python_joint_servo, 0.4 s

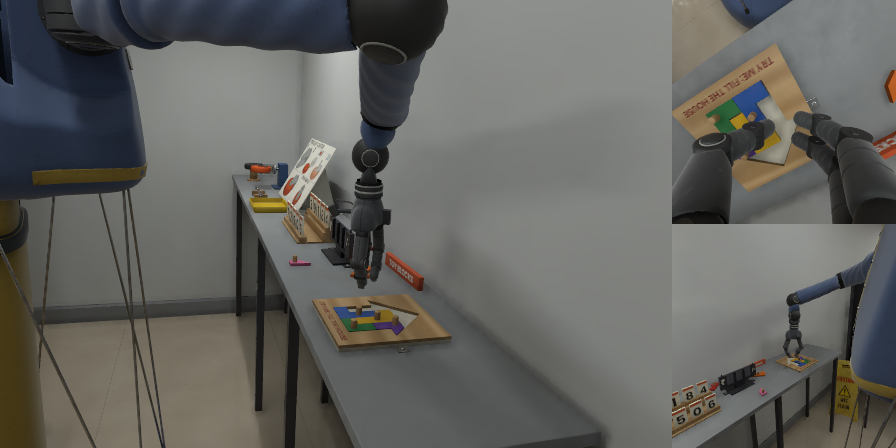R joints 88 64 -109 123 -71 -13 105, 578 -370 939, 5 3 -100, 74 67 6, 22, tips 0 -23 177, 15 22 178, -15 21 178. Torso joints 840. Base. Camera -13 -1251 1321, 49 84 -25, 87 -49 5
arm.servo_j([1.540, 1.113, -1.895, 2.150, -1.233, -0.233, 1.829])
arm.gripper.move(0.022)
arm.move_thumb(0.000, -0.023, 0.177)
arm.move_index(0.015, 0.022, 0.178)
arm.move_middle(-0.015, 0.021, 0.178)
torso.move(0.840)
base.move(0.000, 0.000, 0.000)

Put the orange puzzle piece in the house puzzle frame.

arm.servo_j([1.539, 0.872, -1.868, 2.051, -1.286, -0.218, 2.101])
arm.move_thumb(0.000, -0.024, 0.176)
torso.move(0.839)
base.move(0.000, 0.000, -0.001)
